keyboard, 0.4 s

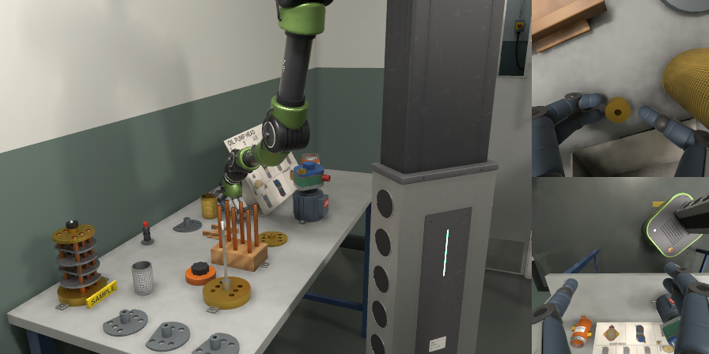R 474 393 1646, 0 100 0, -34 0 -94, 120, tips 0 -69 145, 12 68 147, -12 68 146. L -136 646 1559, 0 100 0, -64 0 77, 44, tips 0 31 129, 12 -30 130, -12 -30 131. Base. Camera 646, -1 30 95, 100 3 0

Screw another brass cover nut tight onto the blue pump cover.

L> x11 thumb 0 -6 0 index 0 5 0 middle 0 5 0
